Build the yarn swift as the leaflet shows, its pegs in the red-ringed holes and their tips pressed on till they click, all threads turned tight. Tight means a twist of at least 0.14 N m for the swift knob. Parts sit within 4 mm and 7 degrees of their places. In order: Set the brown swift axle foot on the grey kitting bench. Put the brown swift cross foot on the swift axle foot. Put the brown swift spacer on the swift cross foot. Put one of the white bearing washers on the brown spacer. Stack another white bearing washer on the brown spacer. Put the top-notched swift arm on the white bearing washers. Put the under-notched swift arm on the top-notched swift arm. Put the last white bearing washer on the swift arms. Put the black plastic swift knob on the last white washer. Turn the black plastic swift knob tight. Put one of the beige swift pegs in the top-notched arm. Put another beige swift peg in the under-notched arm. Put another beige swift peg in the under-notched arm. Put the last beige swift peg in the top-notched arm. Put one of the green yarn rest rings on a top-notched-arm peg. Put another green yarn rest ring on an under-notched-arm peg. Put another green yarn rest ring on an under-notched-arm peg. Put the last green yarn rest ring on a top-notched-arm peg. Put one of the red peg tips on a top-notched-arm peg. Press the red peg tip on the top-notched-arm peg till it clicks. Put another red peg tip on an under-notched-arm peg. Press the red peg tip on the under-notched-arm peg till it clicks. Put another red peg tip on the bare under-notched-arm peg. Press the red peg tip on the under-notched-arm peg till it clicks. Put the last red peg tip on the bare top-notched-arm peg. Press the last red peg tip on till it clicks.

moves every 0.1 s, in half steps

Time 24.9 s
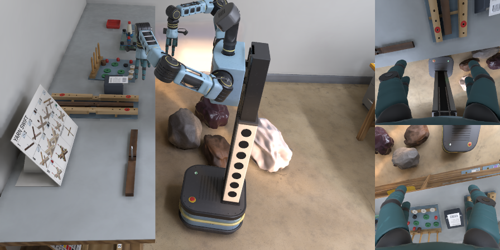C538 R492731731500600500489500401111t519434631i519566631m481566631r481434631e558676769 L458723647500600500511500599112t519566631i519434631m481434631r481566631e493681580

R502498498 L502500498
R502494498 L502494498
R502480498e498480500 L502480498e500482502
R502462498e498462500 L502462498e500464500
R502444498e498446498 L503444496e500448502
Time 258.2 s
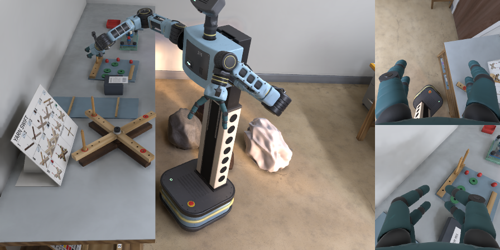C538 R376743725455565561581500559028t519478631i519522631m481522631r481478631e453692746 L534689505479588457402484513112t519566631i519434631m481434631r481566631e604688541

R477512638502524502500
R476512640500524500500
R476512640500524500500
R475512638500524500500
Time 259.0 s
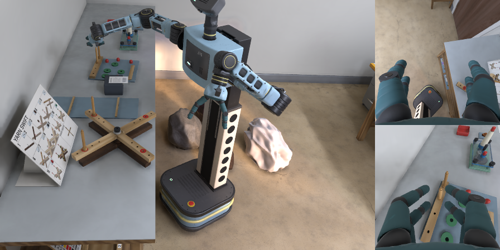C538 R368747772474565572594500534028t519478631i519522631m481522631r481478631e455693748 L534689505479588456402484513112t519566631i519434631m481434631r481566631e604688541

R484534591502516502500e464500464 Le498500500
R489542555
R495530526502504502500
hold
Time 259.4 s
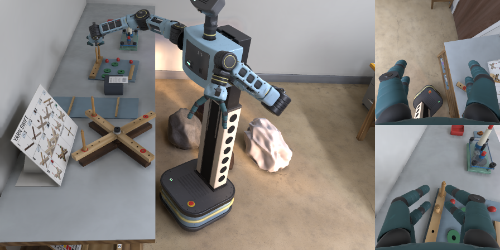C538 R365754784479564574596500527028t519478631i519522631m481522631r481478631e450694742 L533689505479588456402484513112t519566631i519434631m481434631r481566631e604688541

hold
R502500500
hold
hold
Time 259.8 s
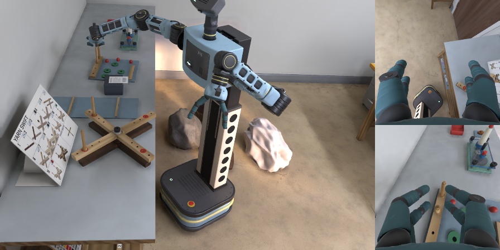C538 R365754784479564574596500528028t519478631i519522631m481522631r481478631e449694742 L534689505479588456402484513112t519566631i519434631m481434631r481566631e604688541

hold
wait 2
R505498497
hold
R505498497
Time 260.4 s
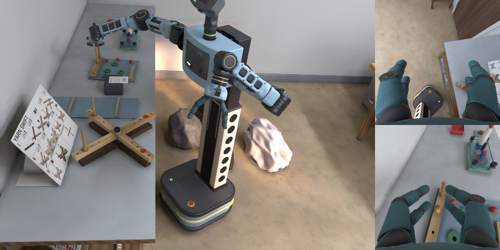C538 R365755784479564574596500528028t519478631i519522631m481522631r481478631e450694742 L534689505479588456402484513112t519566631i519434631m481434631r481566631e604688541

hold
hold
hold
R502516500
R502532502
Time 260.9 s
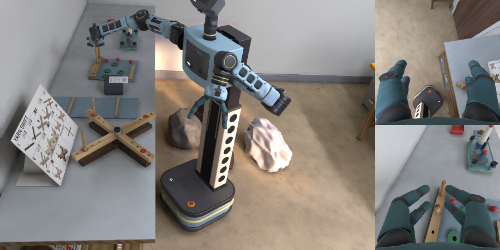C538 R366756784479564574596500528028t519478631i519522631m481522631r481478631e450694742 L534689505479588456402484513112t519566631i519434631m481434631r481566631e604688541

R502544502
R502544500
R502534498
R502524498t500506500i500495500m500495500r500505500
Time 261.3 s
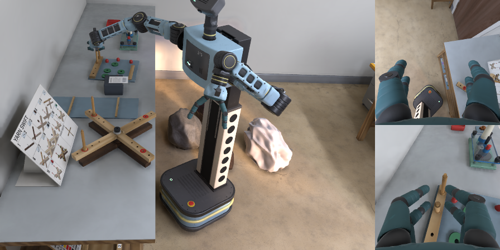C538 R365763784479564574596500528028t519478631i519522631m481522631r481478631e447696739 L533689505479588456402484513112t519566631i519434631m481434631r481566631e604688541

R502514500
R504510501t500506500i500495500r500505500
Rt500506500i500495500m500495500r500505500
Rt500506500i500495500m500495500r500505500
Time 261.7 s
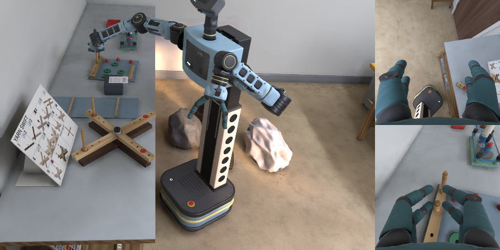C538 R366765784479564574596500528014t519486631i519516631m481516631r481484631e447697738 L534689505479588456402484513112t519566631i519434631m481434631r481566631e604688541

Rt500506500i500495500m500495500r500505500
Rt500506500i500495500m500495500r500505500
R502498500t500506500i500495500m500495500r500505500
Rt500506500i500495500m500500499r500500499
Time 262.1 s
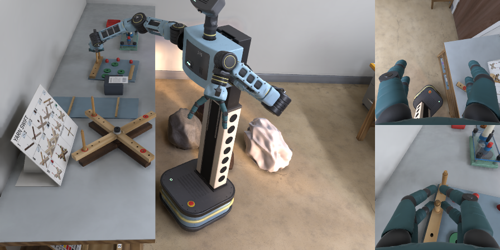C538 R366765784479564574596500528001t519493632i519510631m481513632r481487632e447697738 L534689505479588456402484513112t519566631i519434631m481434631r481566631e604688541

Ri500495500m500500499r500500499
Ri500495500
Rt500502499i500498499m500497499r500503499
Rt500505497i500495497m500494498r500506498
R502492500
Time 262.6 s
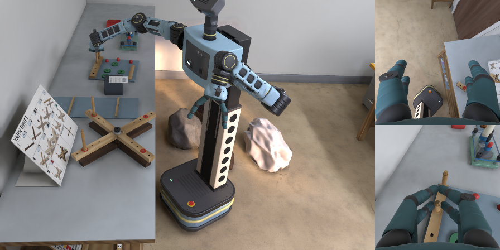C538 R365765784479564574596500528000t519496631i519508631m481513631r481487631e447697738 L533689505479588456402484513112t519566631i519434631m481434631r481566631e604688541

R502482500t500504498r500506498
R502464500i500495498
R502446498
R508428489500496500500
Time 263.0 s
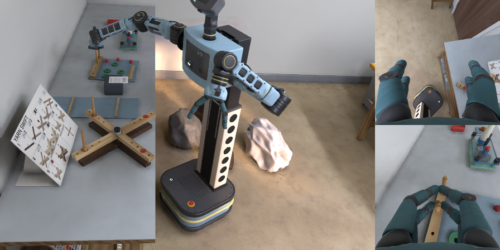C538 R365759784479564574596500528000t519496631i519509631m481513631r481487631e448695740 L533689505480588456402484513112t519566631i519434631m481434631r481566631e604688541

R514416468500492500500t500503499
R524422440500484500500
R534444409500476500500i500496499
R541466384502470500500i500496498
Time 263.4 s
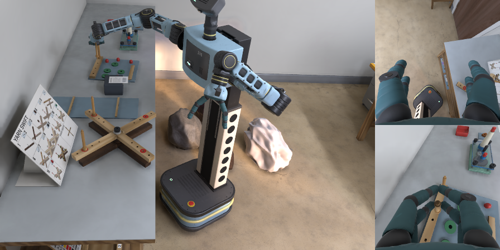C538 R369748773471565571593500537000t519496631i519509631m481513631r481487631e456693749 L534689505480588456402484513112t519566631i519434631m481434631r481566631e604688541

R544480370502466500500
R545486366500464500500t500502499
R547490367500464500500
R549492367498466498500
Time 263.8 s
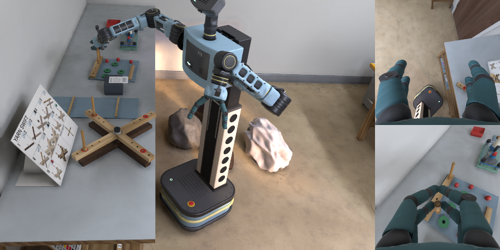C538 R375745751457564564583500555000t519496631i519509631m481513631r481487631e463695754 L534689505480588456402484513112t519566631i519434631m481434631r481566631e604688541

R549494365500466498500
R547494365498464498500
R547494365498464500500
R547494365498464500500
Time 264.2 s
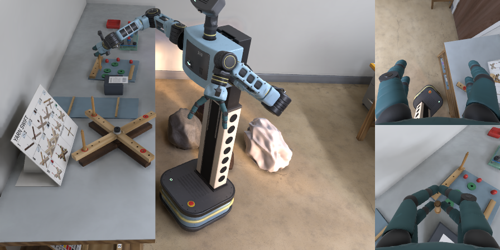C538 R383744728445564554571500571000t519496631i519509631m481513631r481487631e463694754 L534689505480588456402484513112t519566631i519434631m481434631r481566631e604688541

R547494365500464500500
R547494367500464498500
R547494367500464498500
R549496367498464498500
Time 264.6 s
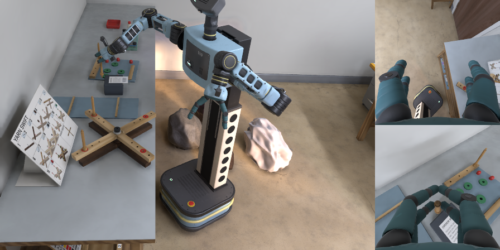C538 R389743706436564542555500584000t519496631i519509631m481513631r481487631e459693751 L534689505480588456402484513112t519566631i519434631m481434631r481566631e604688541

R551496367498464498500i500497499e454486456 Le500500498
R553494368498462498500
R553492368500462500500
R554494370500464500500
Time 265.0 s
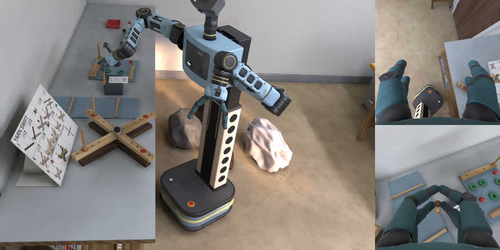C538 R397741683428564528536500593000t519496631i519509631m481513631r481487631e451691743 L534689505479588456402484513112t519566631i519434631m481434631r481566631e604688541

R556494370498464500500
R558494371498464498500
R560494373498464498500e452478415
R564494374500462498500e455478408
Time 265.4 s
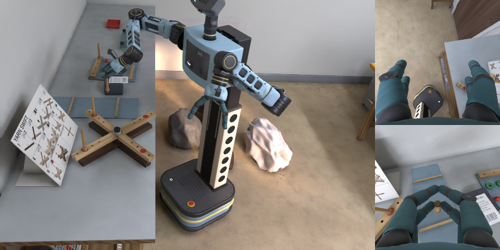C538 R406740661424564513517500599000t519496631i519509631m481513631r481487631e442688730 L534689505480588456402484513112t519566631i519434631m481434631r481566631e604688541

R563494376500462500500e462480405
R565494376500462500500e466484402
R565492378498464500500i500497498e473488401
R567492379498464498500e479488400
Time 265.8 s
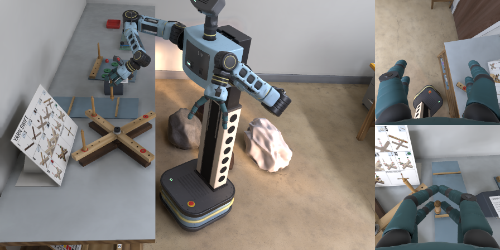C538 R417739640423564497496500600000t519496631i519509631m481513631r481487631e435685714 L534689505479588456402484513112t519566631i519434631m481434631r481566631e604688541

R569494379498464498500e485490399
R571494379498462498500
R572494382498462500500
R574492382498464500500
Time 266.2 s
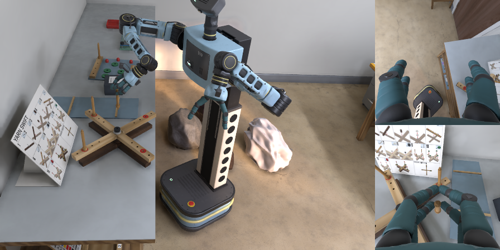C538 R428738619426564481475500597000t519496631i519509630m481513631r481487631e434684697 L534689505479588456402484513112t519566631i519434631m481434631r481566631e604688541

R574492382498464500500
R574492382500464500500
R572492384500462500500
R574492384498462500500
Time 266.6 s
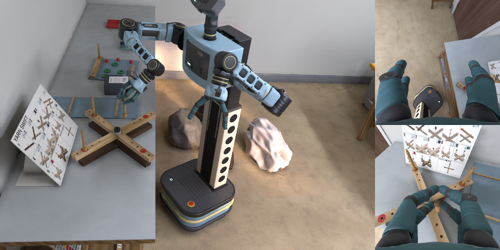C538 R440737599431564467456499590000t519496631i519509630m481513631r481487631e436684680 L534689505479588456402484513112t519566631i519434631m481434631r481566631e604688541

R572492384498462500500e528496420
R572492384498462500500e534496419
R572490382498462500500
R572490382498462500500
